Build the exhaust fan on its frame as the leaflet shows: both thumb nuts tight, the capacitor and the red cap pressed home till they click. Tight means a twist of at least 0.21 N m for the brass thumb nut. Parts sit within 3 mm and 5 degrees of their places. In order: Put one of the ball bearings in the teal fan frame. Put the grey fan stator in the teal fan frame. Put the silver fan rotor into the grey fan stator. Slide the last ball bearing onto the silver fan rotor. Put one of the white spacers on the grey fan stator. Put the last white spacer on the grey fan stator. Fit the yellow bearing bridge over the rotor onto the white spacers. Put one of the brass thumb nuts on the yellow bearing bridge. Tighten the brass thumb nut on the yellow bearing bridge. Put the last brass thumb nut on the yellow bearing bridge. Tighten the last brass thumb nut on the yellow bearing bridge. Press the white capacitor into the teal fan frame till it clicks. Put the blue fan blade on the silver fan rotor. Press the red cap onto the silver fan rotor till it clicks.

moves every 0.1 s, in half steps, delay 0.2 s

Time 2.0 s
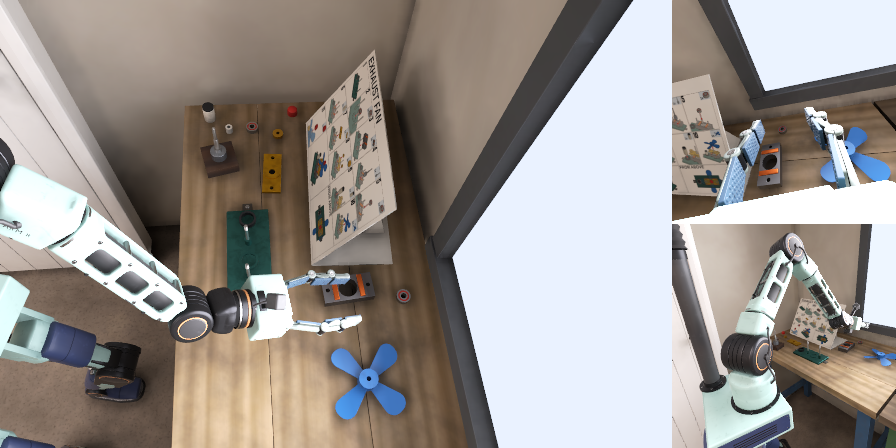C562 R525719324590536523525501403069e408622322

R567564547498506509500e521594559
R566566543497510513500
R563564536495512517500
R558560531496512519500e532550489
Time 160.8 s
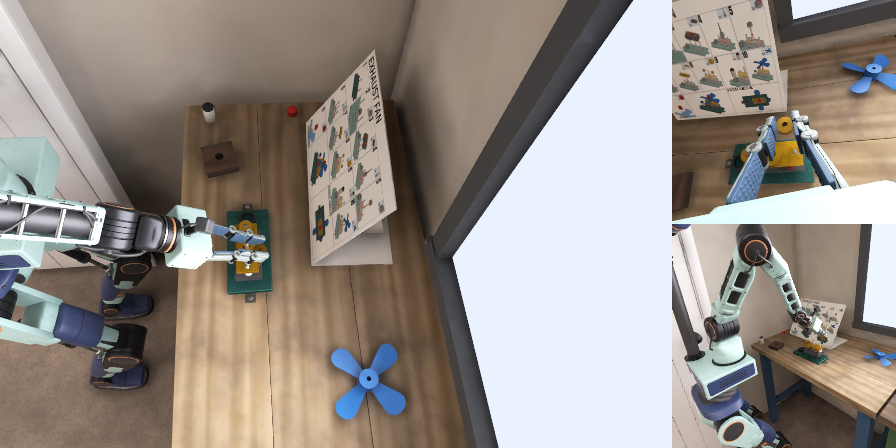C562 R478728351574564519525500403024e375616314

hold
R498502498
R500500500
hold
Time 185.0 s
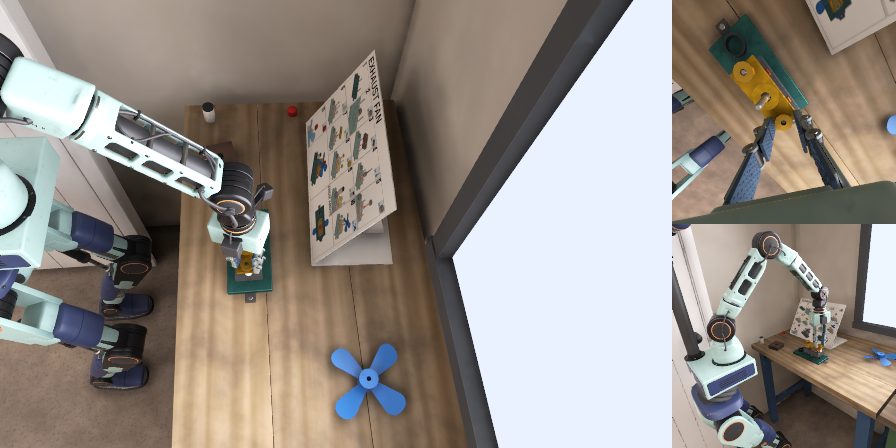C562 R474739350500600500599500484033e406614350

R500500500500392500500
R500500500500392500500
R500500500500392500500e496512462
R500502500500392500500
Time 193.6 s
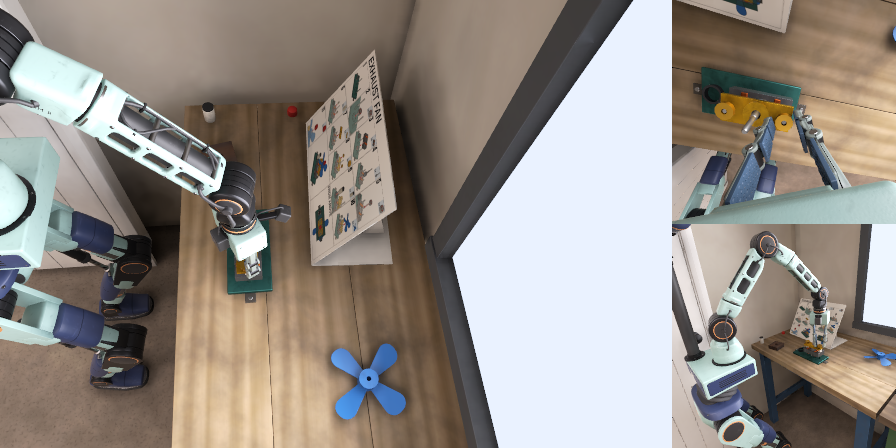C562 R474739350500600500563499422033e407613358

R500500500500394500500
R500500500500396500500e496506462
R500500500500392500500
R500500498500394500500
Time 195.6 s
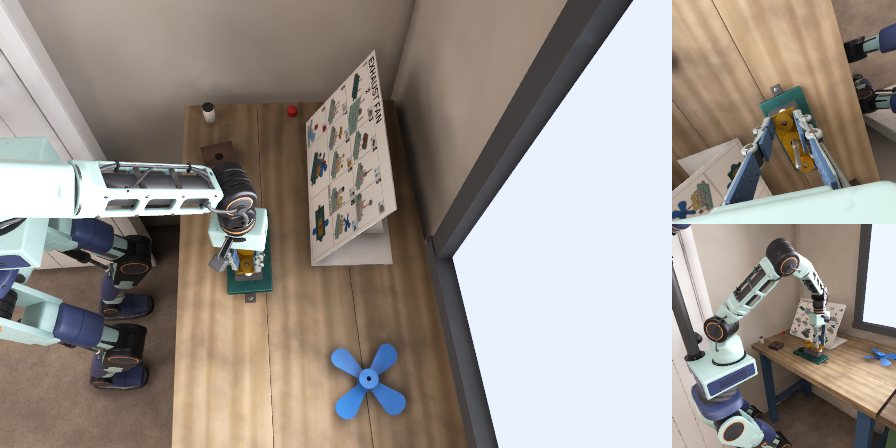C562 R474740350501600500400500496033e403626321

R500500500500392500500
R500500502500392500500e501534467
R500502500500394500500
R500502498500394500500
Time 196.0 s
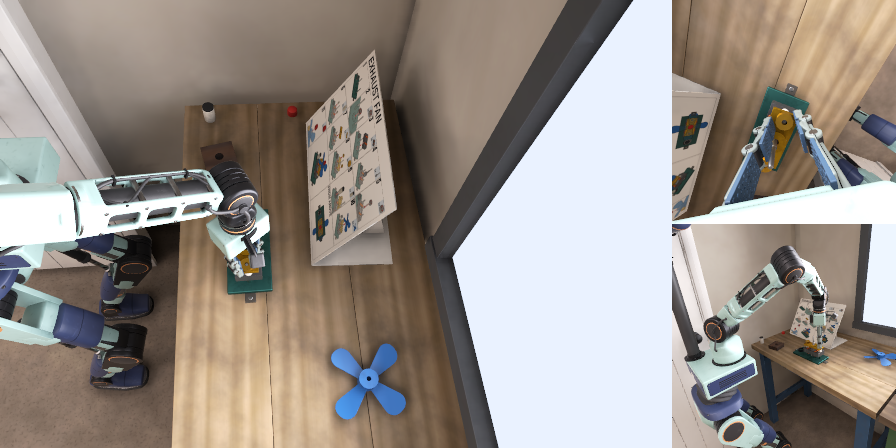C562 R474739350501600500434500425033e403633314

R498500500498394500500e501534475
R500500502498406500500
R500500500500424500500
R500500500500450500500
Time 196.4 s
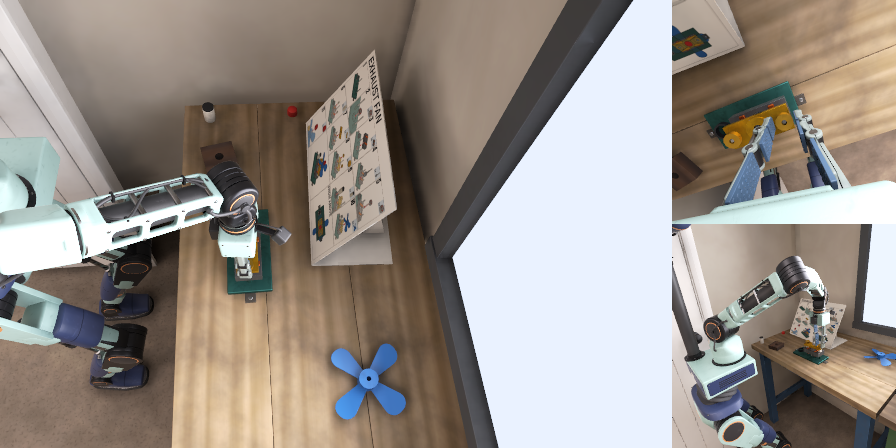C562 R474740350500600500508500400033e403640307

R500500500500478500500
hold
R500500500
hold
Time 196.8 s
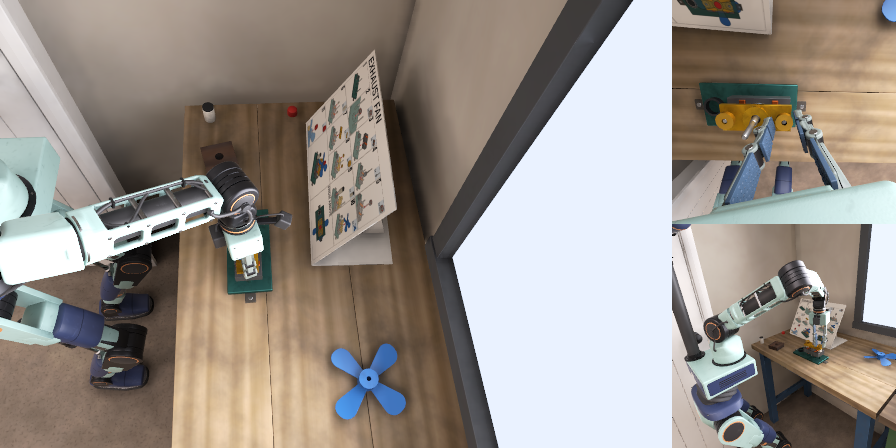C562 R474739350501600500539499408033e403643305

R500500500500500500490
hold
hold
hold
R500500500500514500500
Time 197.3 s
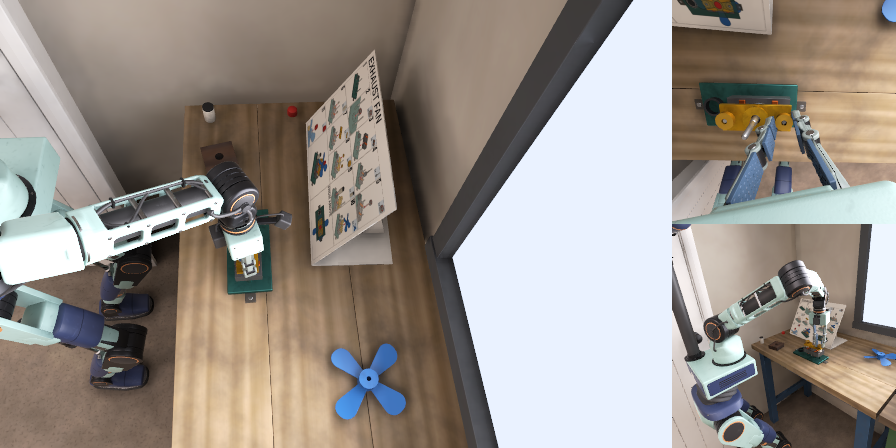C562 R474740350501600500539500408027e403643305

R500500500500536500496
R500500500500562500500e500486508
R500500500500584500500
R500500500502596500500
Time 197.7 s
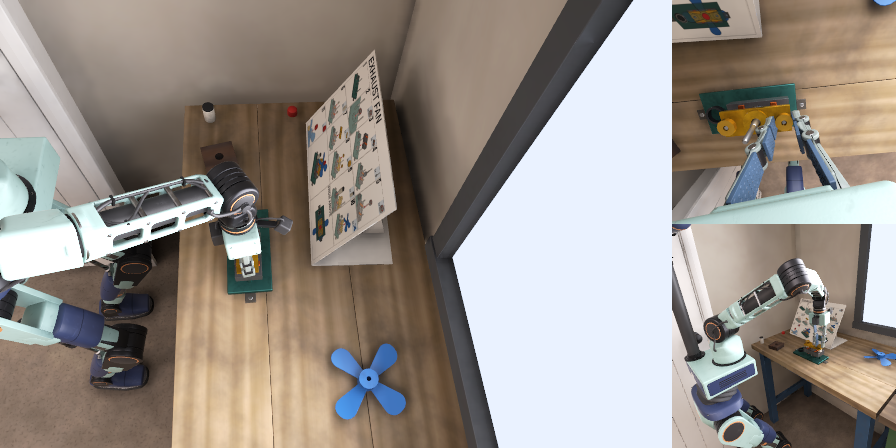C562 R474740350501600500520500402027e403642306

R500500500502600500500
R500500500500600500500e501472524
R500500502500600500500
R500500502500602500500
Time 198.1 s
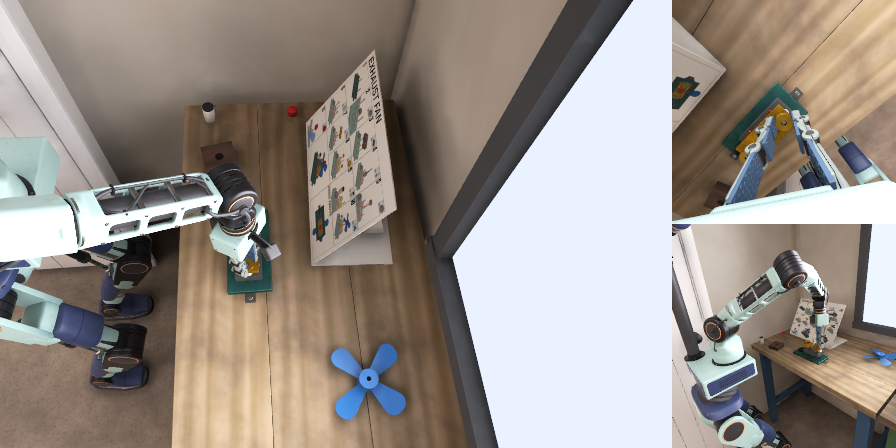C562 R474740350501600500450501413027e403636310

R500500502500600500500
R500500500500586500500e501480524
R500500500500558500500
R500500502500538500500
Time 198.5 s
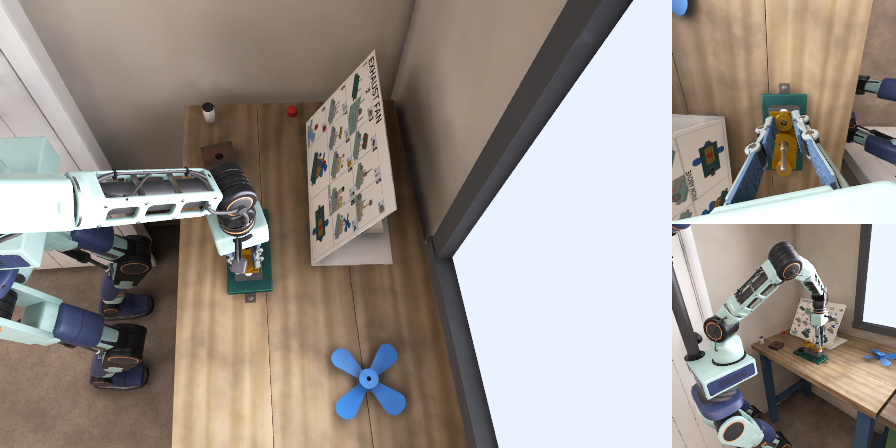C562 R474740350501600500404501472027e403629317

R500500502500534500500
R500500502500534500500
R500500500500532500500
R502500500500534500500
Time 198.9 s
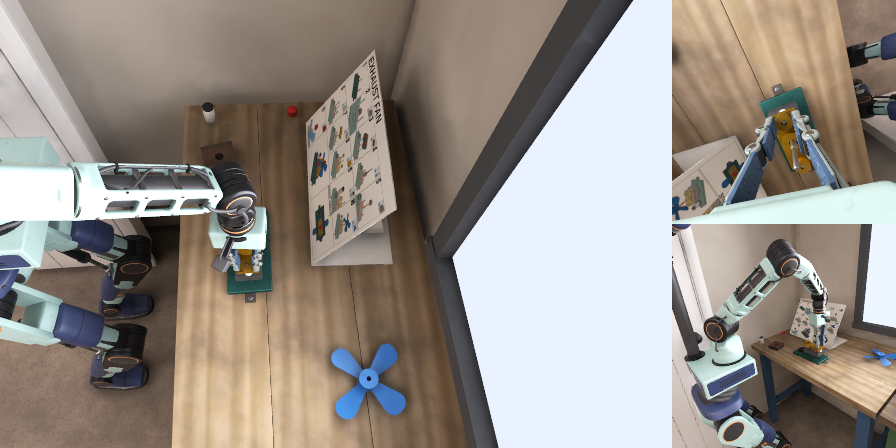C562 R474740350501600500400501503027e403627320

R502500500502534500500
R500500500500532500500
R500500500500534500500
R500500500500534500500
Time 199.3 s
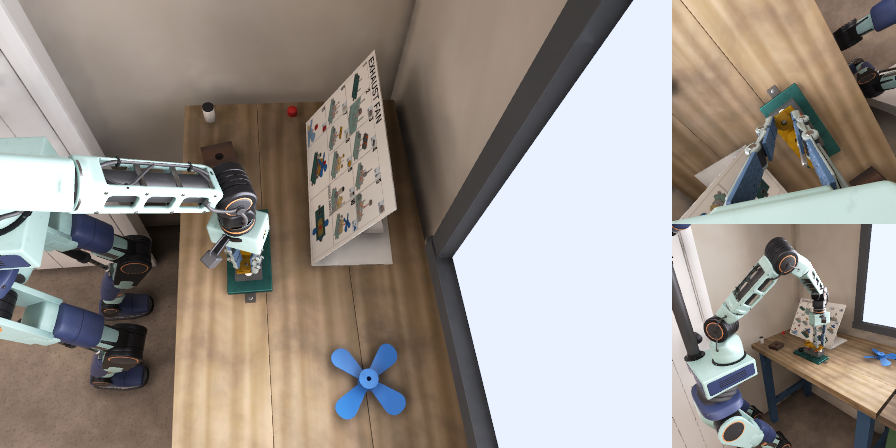C562 R474740350501600500404501528026e403625323

R500500500500532500500e501498506
R500500500500548500500
R500500500500576500500
R500500500500594500500
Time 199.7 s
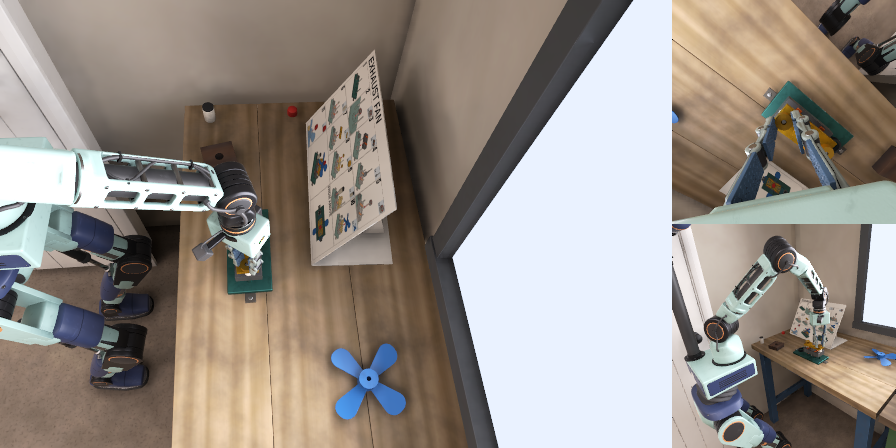C562 R474740350501600500415501553026e403624325

R500500500500600500500
R500500500500586500500e501486526
R500500500500560500500
R500500500500540500500
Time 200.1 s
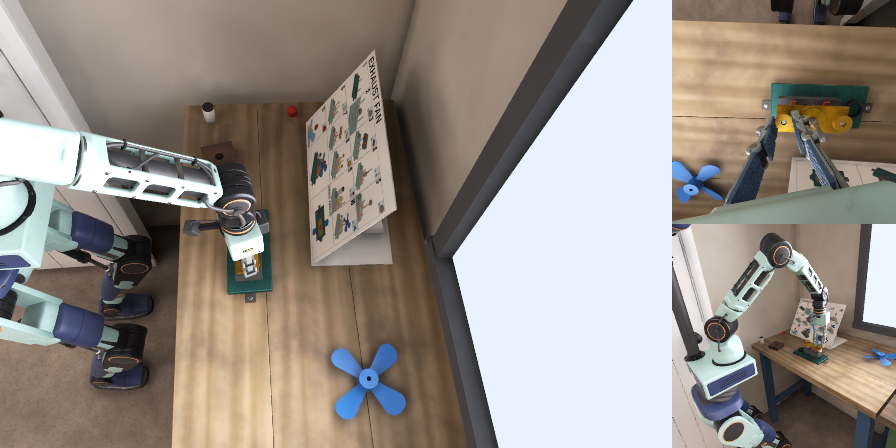C562 R474740350501600500468500595025e404620332

R500500500500534500500
R500500500500534500500
R500500500500534500500
R500500500500548500500
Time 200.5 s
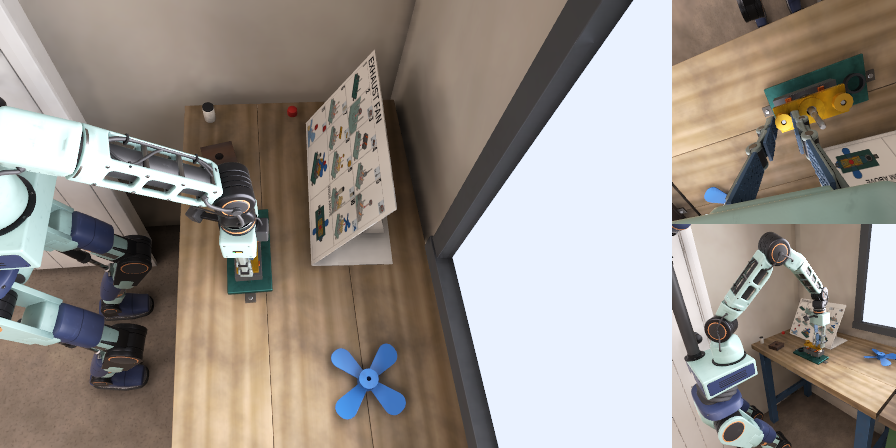C562 R474740350501600500501500600025e404618335

R500500500500576500500
R500500500500592500500e503492524
R500500500500600500500
R500500500500600500500
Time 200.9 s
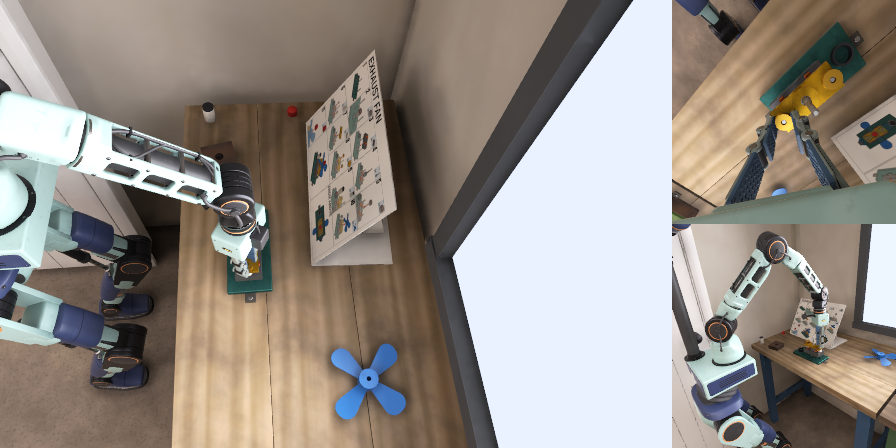C562 R474740350500600500546500589025e405617339

R500500500500600500500
R500500502500590500500
R500498502500572500500
R500498502500546500500
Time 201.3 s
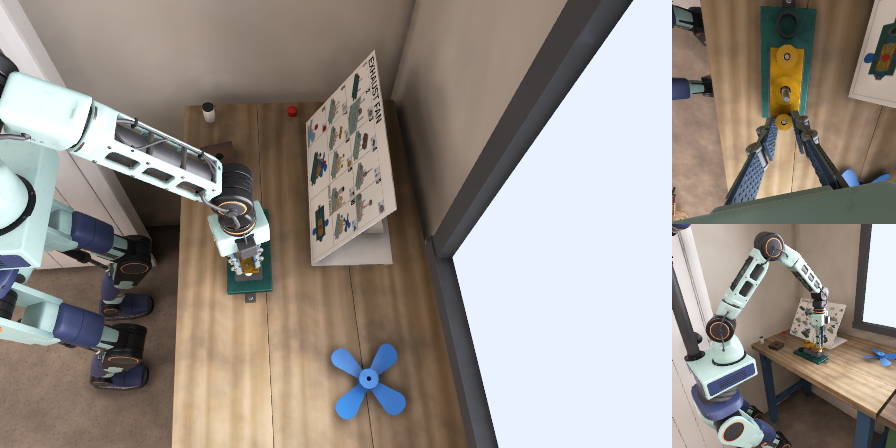C562 R474740350500600500594500533025e406615346

R500498502500518500500
R500498502500504500500e499500494
hold
hold
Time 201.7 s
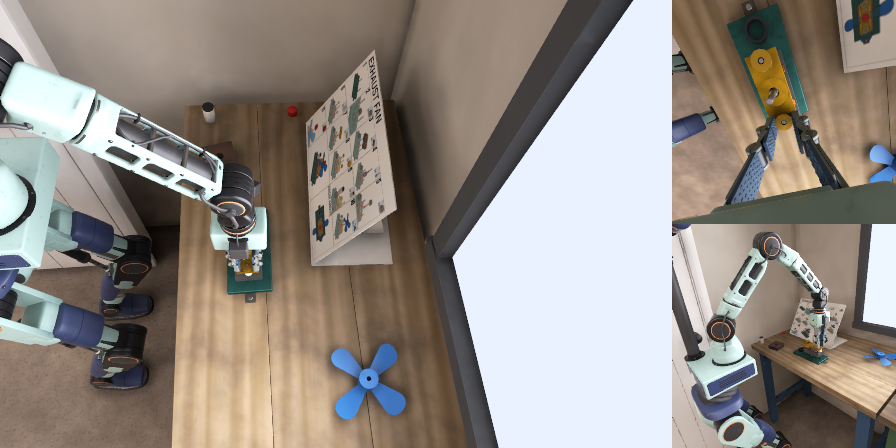C562 R474740350500600500600500504025e406614350

hold
R500498502500510500490
R500498502500522500500
R500498502500528500500
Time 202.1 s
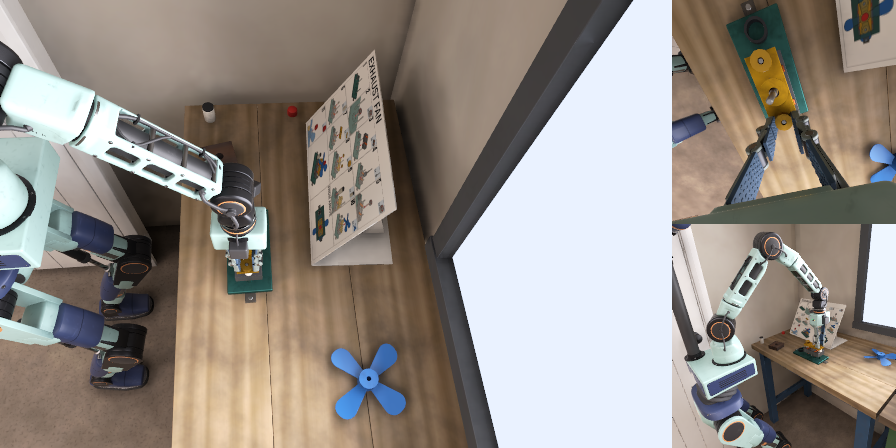C562 R474740350500600500600500501025e406614349

R500498502500528500500
R500498502500528500500
R502498502500528500500
R502498502500526500500
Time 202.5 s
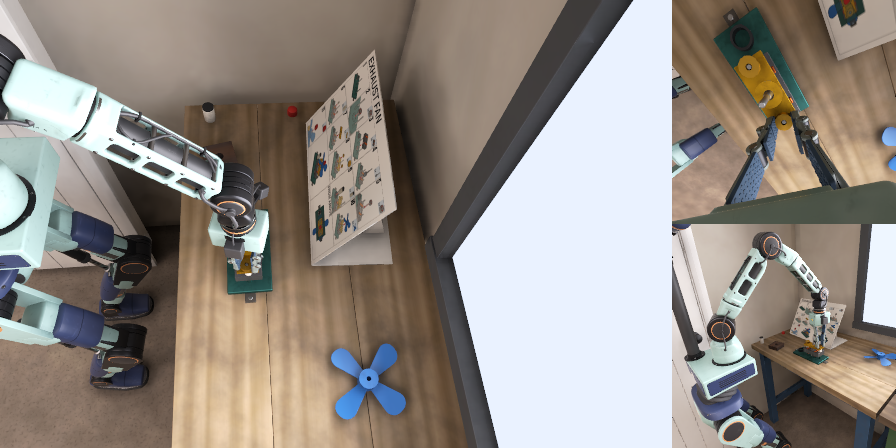C562 R474740350500600500598500482025e406614351

R502498502500528500500
R502498502500528500500
R502498502500528500500
R502498502500528500500
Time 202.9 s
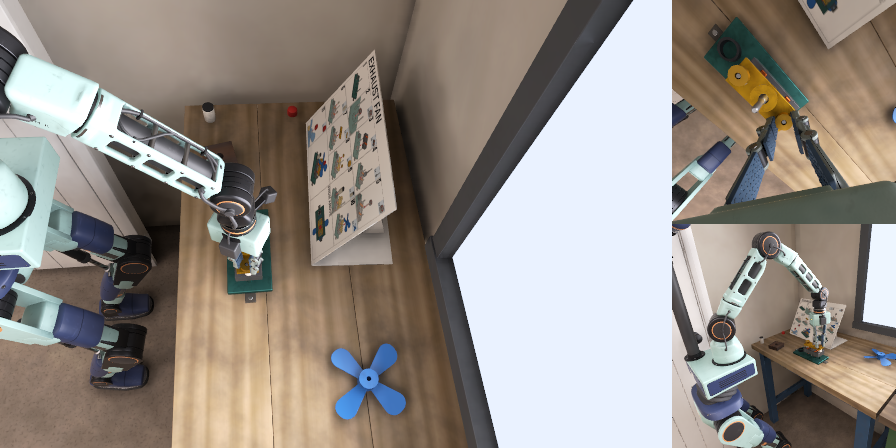C562 R474740350500600500592500462025e407614353

R502498502500528500500
R502498502500528500500
R502498502500528500500
R502498502500528498500
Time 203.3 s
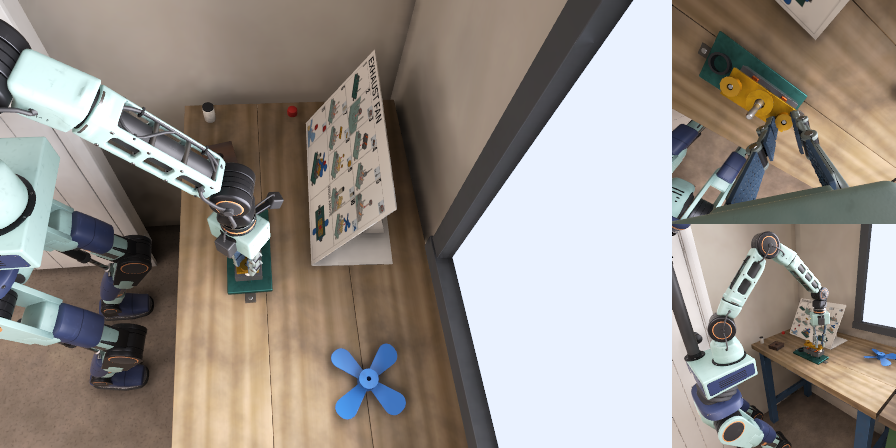C562 R474740350500600500583500444025e407614355

R502498502500528498500
R502498502500522500500e498500498
R500500500500490500500e499500496
hold
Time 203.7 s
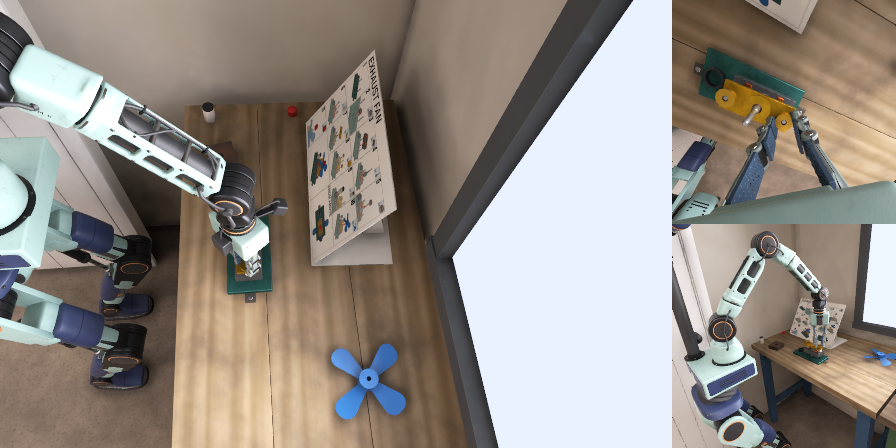C562 R474740350500600500570500429025e407613357

hold
hold
hold
R500500500500508500500
R500500500500516500500
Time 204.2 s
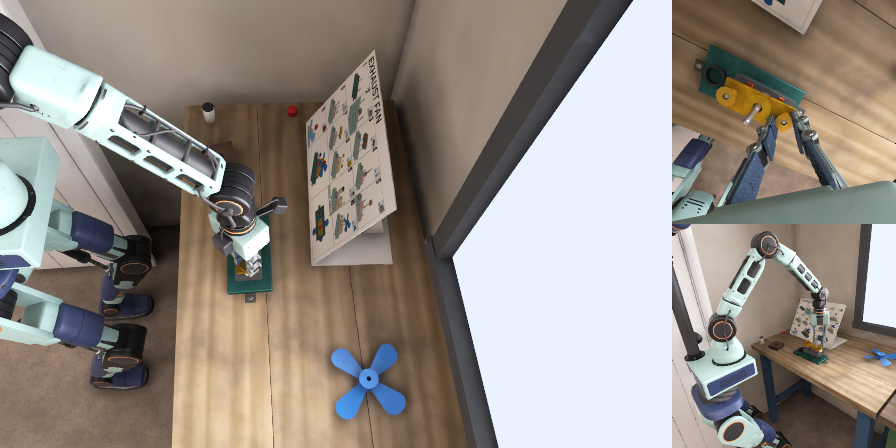C562 R474740350500600500574500432025e407613356

R500500500500514500500
R500500500500508500500
hold
hold
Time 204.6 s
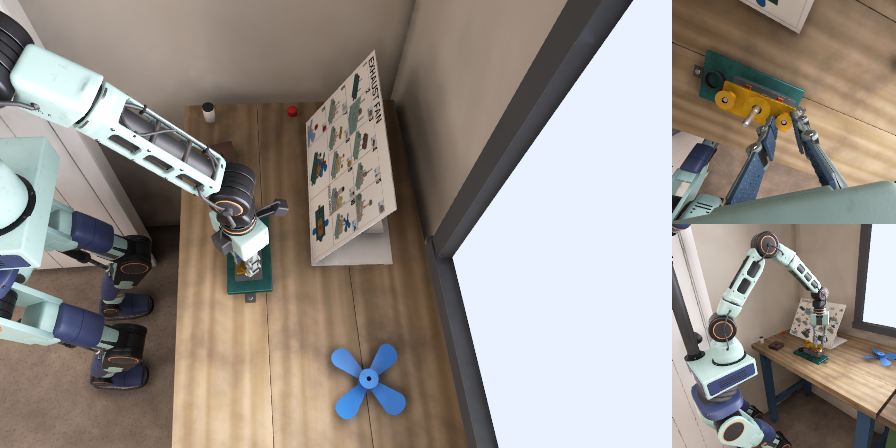C562 R474740350500600500569500428025e407613357

R500500500500502500510
hold
hold
hold
hold
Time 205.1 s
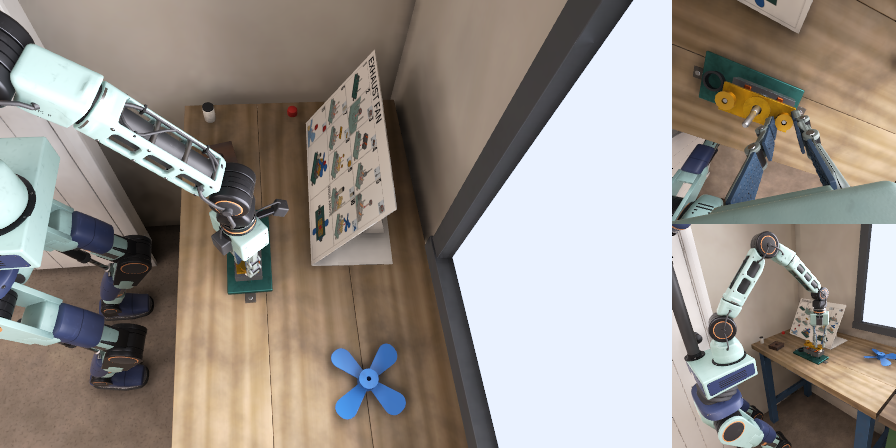C562 R474740350500600500568500427035e407613357

hold
R500484500
R496468503
R484458510505502495500
R466460522510502490500
